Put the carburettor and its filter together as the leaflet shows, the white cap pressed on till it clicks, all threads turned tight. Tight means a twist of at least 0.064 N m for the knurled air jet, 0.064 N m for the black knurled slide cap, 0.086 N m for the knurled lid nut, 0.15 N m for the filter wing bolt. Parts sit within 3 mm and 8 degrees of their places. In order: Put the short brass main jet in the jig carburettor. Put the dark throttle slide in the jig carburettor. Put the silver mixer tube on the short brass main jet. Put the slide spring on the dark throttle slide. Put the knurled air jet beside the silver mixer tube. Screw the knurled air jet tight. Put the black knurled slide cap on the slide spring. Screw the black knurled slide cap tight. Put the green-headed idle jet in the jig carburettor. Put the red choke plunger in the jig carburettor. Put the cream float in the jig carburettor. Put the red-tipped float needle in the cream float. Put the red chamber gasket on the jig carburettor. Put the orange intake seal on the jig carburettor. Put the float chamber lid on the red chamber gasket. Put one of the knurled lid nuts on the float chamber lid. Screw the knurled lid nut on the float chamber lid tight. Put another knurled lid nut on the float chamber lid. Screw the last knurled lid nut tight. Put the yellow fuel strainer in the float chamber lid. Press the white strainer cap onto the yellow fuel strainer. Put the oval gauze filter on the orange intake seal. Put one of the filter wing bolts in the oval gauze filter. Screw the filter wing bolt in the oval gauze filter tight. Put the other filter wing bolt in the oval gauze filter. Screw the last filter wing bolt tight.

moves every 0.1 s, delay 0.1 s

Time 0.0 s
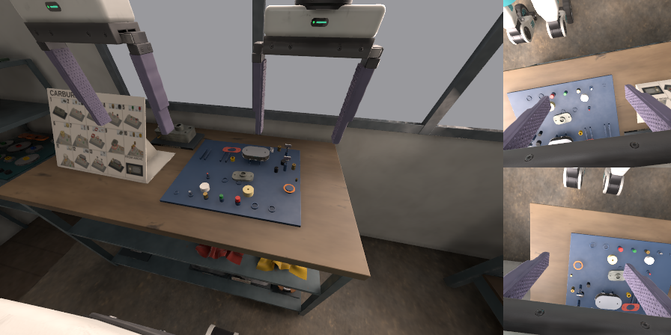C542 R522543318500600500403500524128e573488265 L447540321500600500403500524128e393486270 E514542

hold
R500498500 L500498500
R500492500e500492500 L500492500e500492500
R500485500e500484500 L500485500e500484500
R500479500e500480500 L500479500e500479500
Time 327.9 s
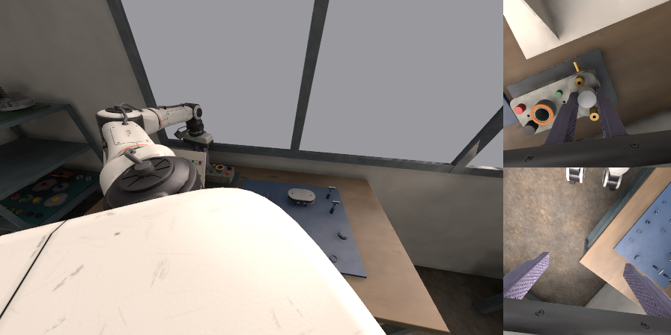C538 R587545260500600500466500594128e572490188 L443627414500600500409500540031e426544342 E570538

L500498500500501500507
hold
hold
hold
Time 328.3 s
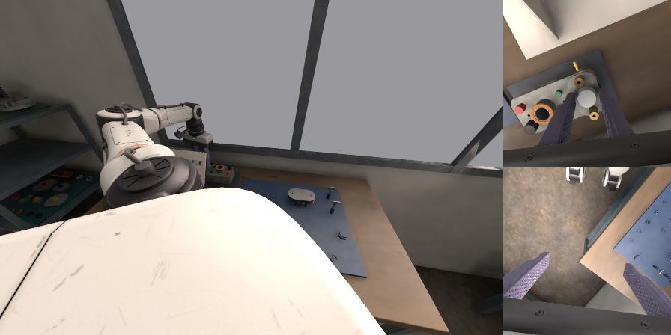C538 R587545260500600500466500594128e572490188 L443627414500600500409500541038e426544342 E570538

hold
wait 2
L500494500
L502488500500500500536
L513486495500504500500
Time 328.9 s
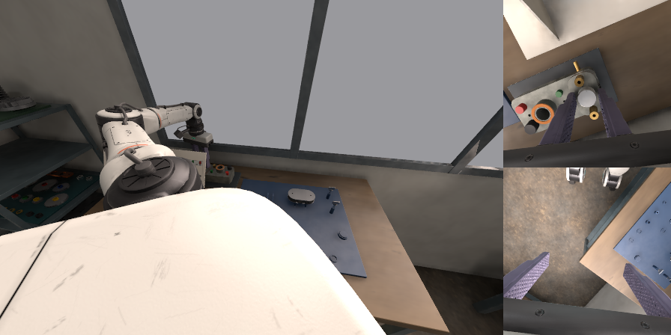C538 R587545260500600500466500594128e572490188 L443626414500600500409500541038e426544342 E570538

L526486490500510500500
L537488486500513500500
L544492484500515500500
L547496483499516500500
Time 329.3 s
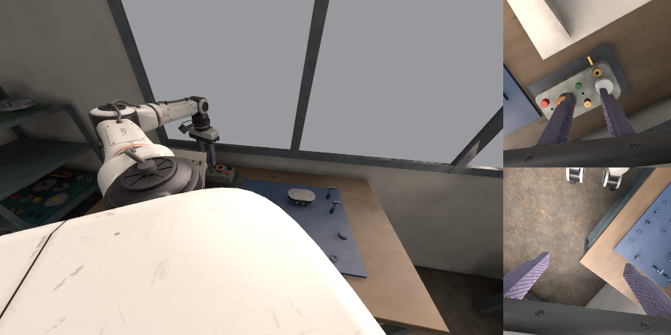C538 R587545260500600500466500594128e572490188 L454620410500600501415499552055e424542341 E570538

L548497483499516500500
L548498483500516499500
L548499483500516499500
L548500483499515500500e517503511
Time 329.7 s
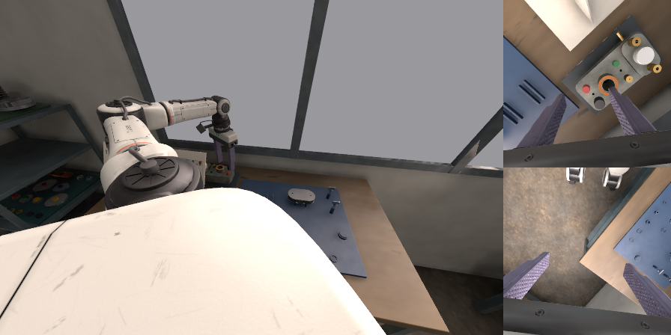C538 R587545260500600500466500594128e572490188 L475618403500600501431499572074e428541344 E570538

L548500483499515500500
L548500483500516499500
L547501482500516499500
L547501483500515500500
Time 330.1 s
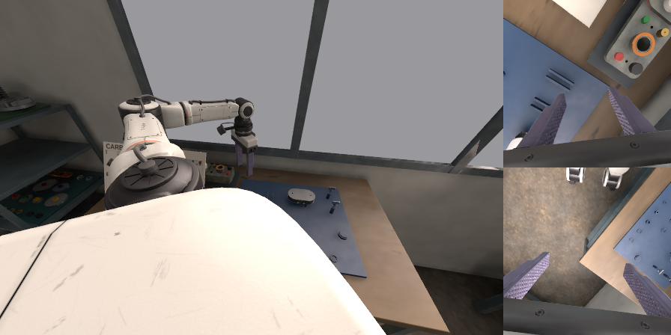C538 R587545260500600500466500594128e572490188 L496618395500600500450500587074e436542350 E570538

L548502483500515500500
L548503483499516500500
L548503483499516499500
L547503483500516499500
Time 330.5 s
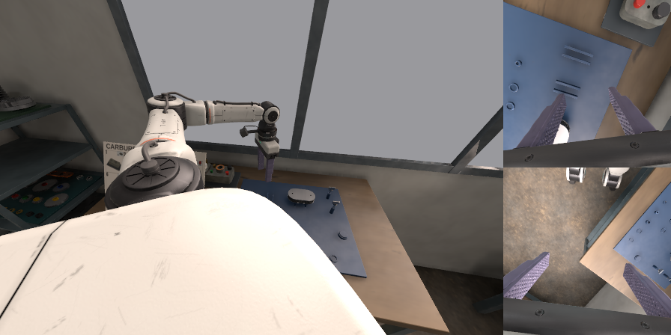C538 R587545260500600500466500594128e572490188 L518619387499600500472500596074e450541356 E570538

L547504483500516500500
L547506483500516500500
L547507483500516499500e540500505
L542509485500515499500e538500502
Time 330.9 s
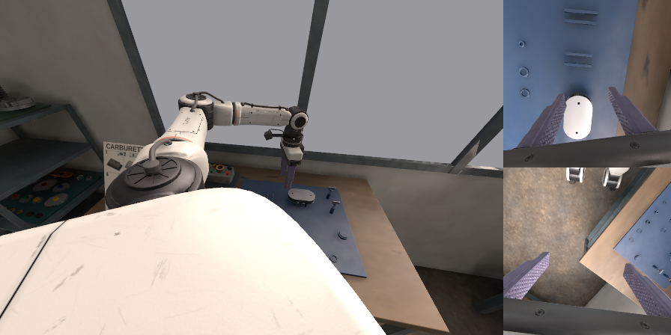C538 R587545260500600500466500594128e572490188 L539621379499600500497500600074e467542360 E570538

L535511488501512499500e532502500
L521513492501508500500e521503499
L509511497
L502506500500501499500
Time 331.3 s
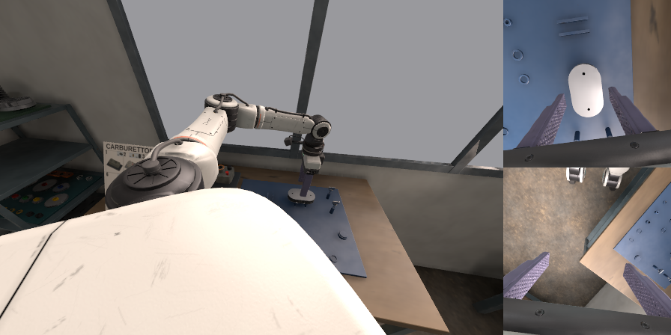C538 R587545260500600500466500594128e572490188 L554626373499600500516500599074e482543360 E570538

hold
L500500500
hold
hold
L499504500
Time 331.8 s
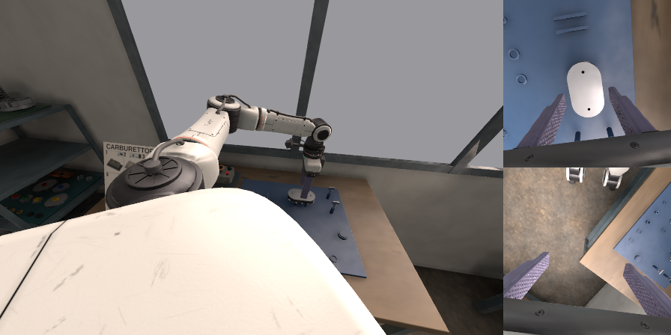C538 R587545260500600500466500594128e572490188 L554628373500600500517500599074e482543360 E570538

L499509500
L499513500
L500515500
L500515500
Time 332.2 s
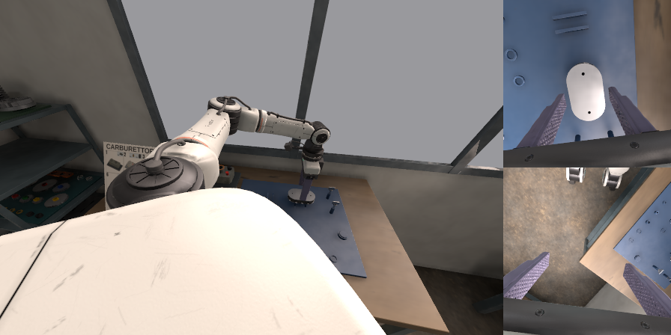C538 R587545260500600500466500594128e572490188 L554631373500600500517500599074e482544360 E570538

L500513500
L500510500
L500506500
L500503500
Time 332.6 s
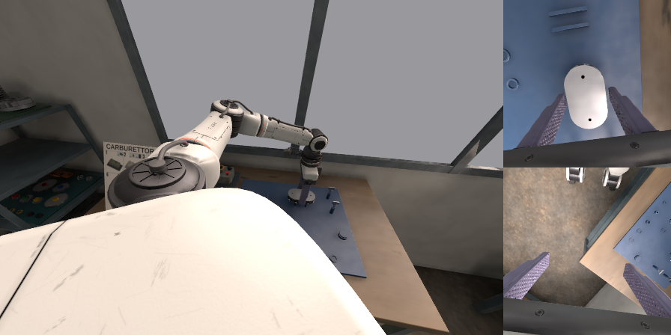C538 R587545260500600500466500594128e572490188 L554637373500600500517500599074e484546360 E570538

hold
hold
L500499500499500500496
hold
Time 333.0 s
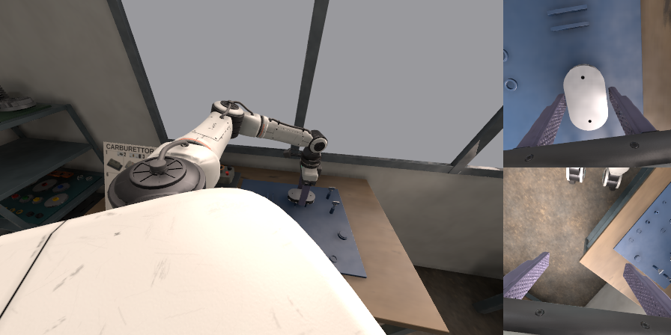C538 R587545260500600500466500594128e572490188 L554638373500600500517500599074e484546360 E570538

L500500500
hold
hold
L500500500500500500496
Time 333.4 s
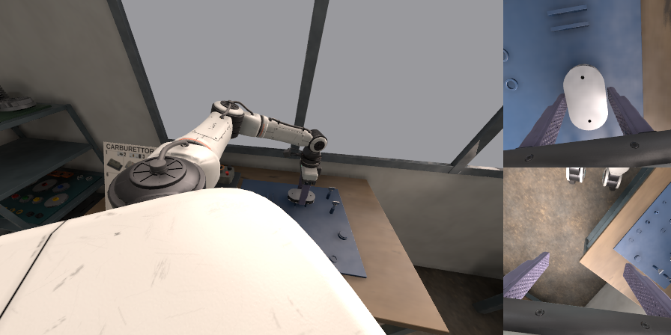C538 R587545260500600500466500594128e572490188 L554638373500600500517500599070e484546360 E570538

hold
L500500500500500500496
hold
L500500500500500500496
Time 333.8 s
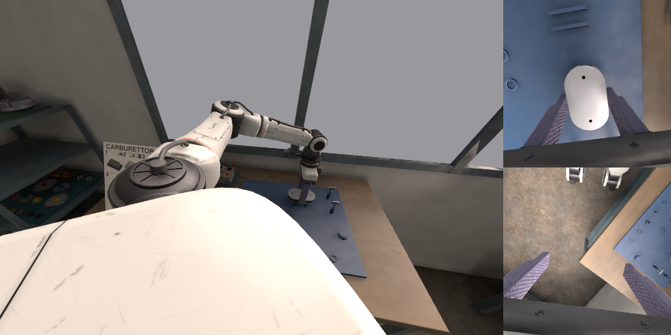C538 R587545260500600500466500594128e572490188 L554638373500600500517500599064e484546360 E570538

hold
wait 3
L500494500
L499487501
L495475506
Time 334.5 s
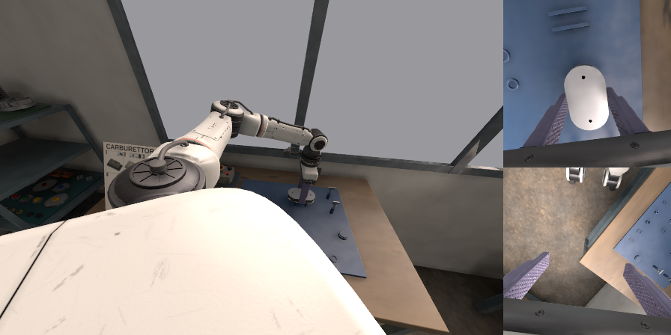C538 R587545260500600500466500594128e572490187 L554636373500600500517500599064e484546360 E570538

L490466511
L483464518
L476465524
L471469527
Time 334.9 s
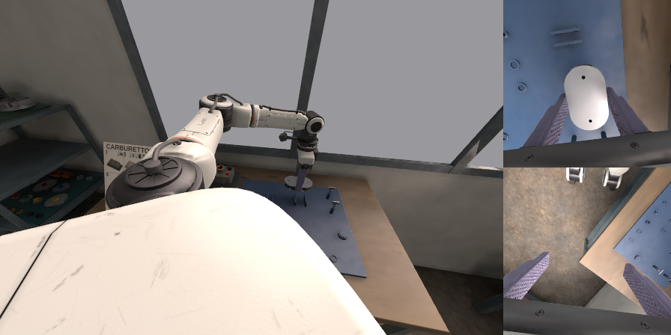C538 R587545260500600500466500594128e572490188 L548622380501600500517500599064e477543360 E570538

L468472528
L465476528
L463479528
L460483526
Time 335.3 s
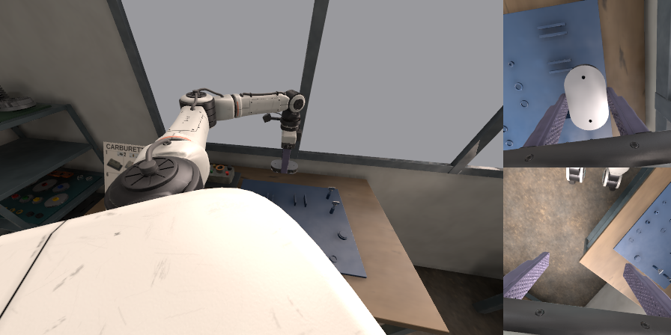C538 R587545260500600500466500594128e572490188 L533610392501600499517501599064e467541360 E570538

L459485525501500501500
L457487522
L455489520
L453493517
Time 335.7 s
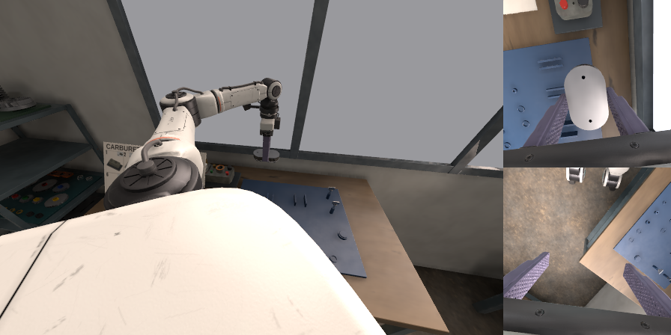C538 R587545260500600500466500594128e572490188 L515603403500600500517500599064e456540358 E570538

L452495515e475504491
Re500502501 L451498512e475507490
L450501509
L450506506
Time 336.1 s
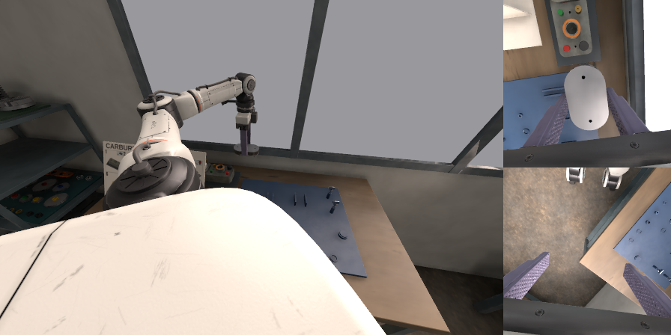C538 R587545260500600500466500594128e572490188 L493601409500600500517500599064e444542354 E570538

L451510504
L454516502500501500500e477507485
L458523500
L469530499
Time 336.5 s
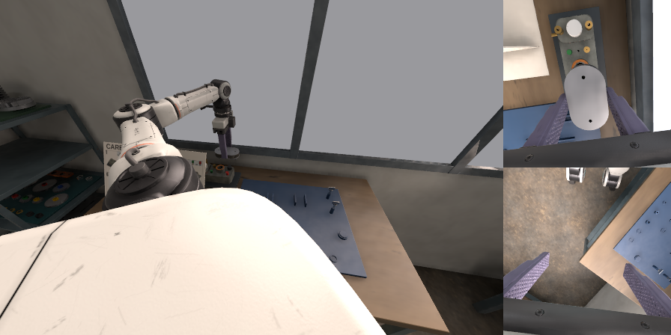C538 R587545260500600500466500594128e572490188 L472608411500600500518500598064e433544348 E570538

L479532498
L490525499
L497515500
L500507500
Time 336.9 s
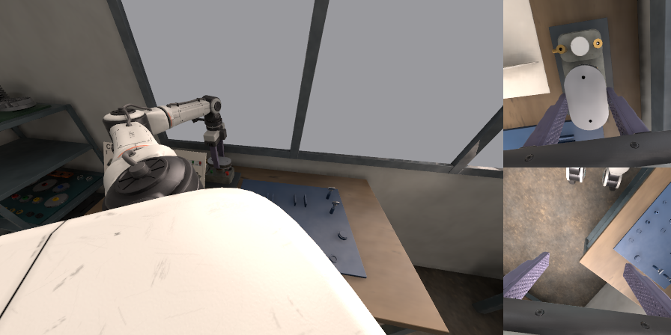C538 R587546260500600500466500594128e572490187 L464620410500600500518500598064e428546344 E570538

hold
hold
hold
L500501499
L500503499500499500500
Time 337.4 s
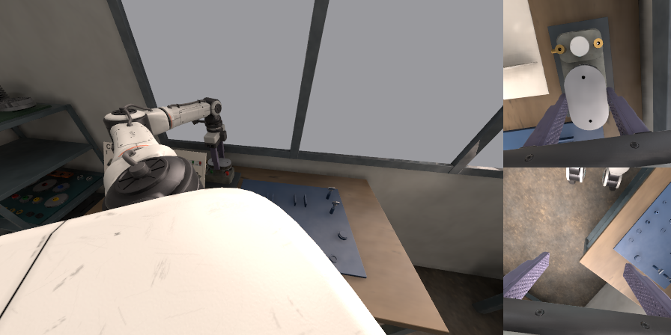C538 R587546260500600500466500594128e572490187 L464622410500600500518500598064e428546344 E570538

L500505499
L500504500
L500504500
L500504500
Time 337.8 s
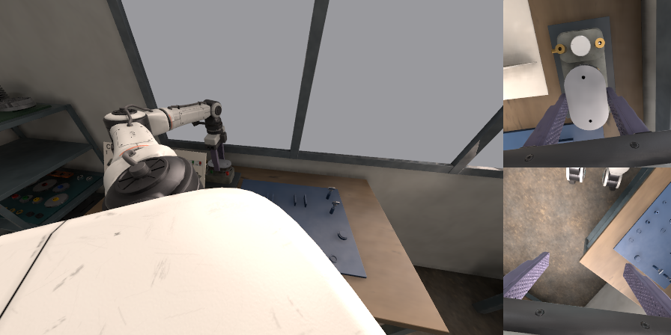C538 R587546260500600500466500594128e572490187 L464623410500600500517500599064e428546344 E570538

hold
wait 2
L500501500500500500510
L500501500500500500506
hold
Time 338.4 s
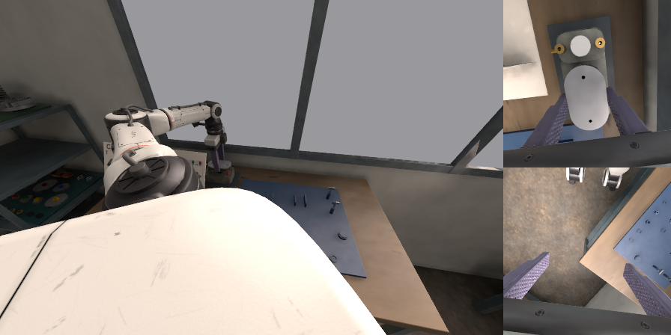C538 R587546260500600500466500594128e572490188 L464624410500600500517500599064e428546345 E570538

hold
hold
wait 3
L500494500
L502487500
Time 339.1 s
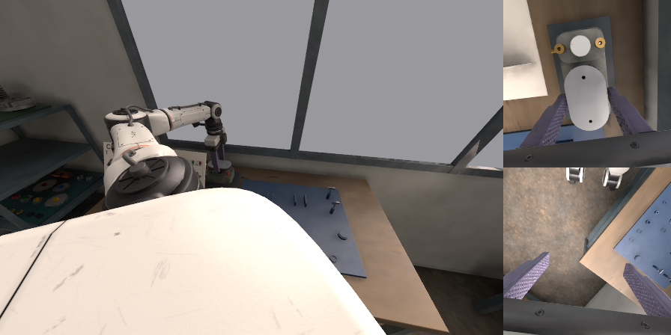C538 R587546260500600500466500594128e572490188 L464625410500600500517500599070e428546344 E570538

L509482498
L519480495500500500460
L533483492500500500460
L545488489500500501460e515499511
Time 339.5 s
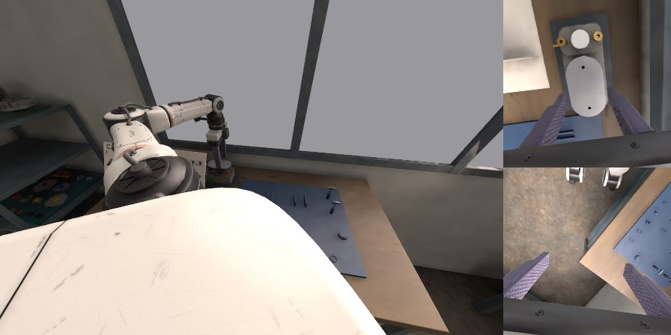C538 R587546260500600500466500594128e572490188 L468617409500600500517500599070e429545345 E570538

L550492487e519500513
L550494486499500500461
L549496484499500499500
L550497484
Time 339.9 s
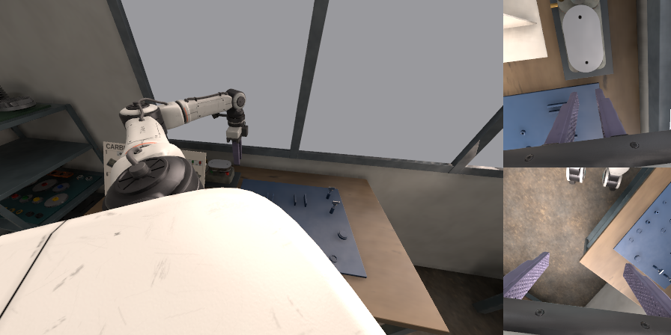C538 R587545260500600500466500594128e572490188 L489613403499600500517500599030e436544350 E570538

L550498483
L550498482
L549499482
L549500481
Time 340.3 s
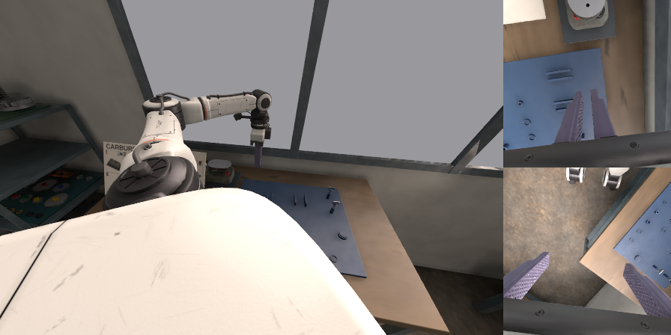C538 R587545260500600500466500594128e572490188 L511612395500600500517500599014e448542356 E570538

L548500480
L548500479
L547501478
L547502478e538495503
